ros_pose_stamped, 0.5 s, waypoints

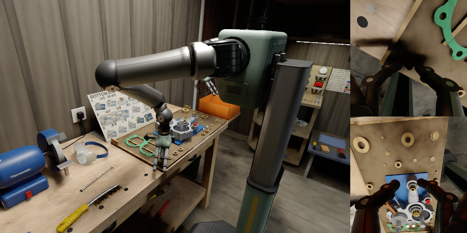R 450 -369 233, -1 0 -100, -100 0 1, 30, tips 0 -25 145, 23 102 129, 0 23 146, -23 103 129. L 323 203 39, -1 0 -100, 50 -87 -1, 22, tips 0 20 145, 23 -102 129, 0 -19 147, -23 -102 129. Base. Camera -198 833 632, 54 -74 -40, -80 -60 4
right_pose: {position: {x: 0.4502, y: -0.3687, z: 0.2328}, orientation: {x: 0.707, y: -0.707, z: -0.006, w: 0.004}}
right_gripper: {position: 0.0299}
right_thumb: {thumb_x: 0.0000, thumb_y: -0.0250, thumb_z: 0.1448}
right_index: {index_x: 0.0230, index_y: 0.1024, index_z: 0.1291}
right_middle: {middle_x: 0.0000, middle_y: 0.0226, middle_z: 0.1464}
right_ring: {ring_x: -0.0230, ring_y: 0.1027, ring_z: 0.1291}
left_pose: {position: {x: 0.3230, y: 0.2029, z: 0.0393}, orientation: {x: -0.966, y: -0.259, z: 0.003, w: 0.002}}
left_gripper: {position: 0.0219}
left_thumb: {thumb_x: 0.0000, thumb_y: 0.0204, thumb_z: 0.1450}
left_index: {index_x: 0.0230, index_y: -0.1023, index_z: 0.1293}
left_middle: {middle_x: 0.0000, middle_y: -0.0192, middle_z: 0.1466}
left_ring: {ring_x: -0.0230, ring_y: -0.1022, ring_z: 0.1293}
base: {forward: 0.0000, left: 0.0000, turn_left: 0.000}

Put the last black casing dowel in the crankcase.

right_pose: {position: {x: 0.4502, y: -0.3686, z: 0.2329}, orientation: {x: 0.707, y: -0.707, z: -0.007, w: 0.004}}
right_gripper: {position: 0.0302}
right_thumb: {thumb_x: 0.0000, thumb_y: -0.0246, thumb_z: 0.1447}
right_middle: {middle_x: 0.0000, middle_y: 0.0223, middle_z: 0.1463}
right_ring: {ring_x: -0.0230, ring_y: 0.1027, ring_z: 0.1293}
left_gripper: {position: 0.0050}
left_thumb: {thumb_x: 0.0000, thumb_y: 0.0115, thumb_z: 0.1450}
left_index: {index_x: 0.0230, index_y: -0.1022, index_z: 0.1297}
left_middle: {middle_x: 0.0000, middle_y: -0.0100, middle_z: 0.1466}
left_ring: {ring_x: -0.0230, ring_y: -0.1021, ring_z: 0.1293}
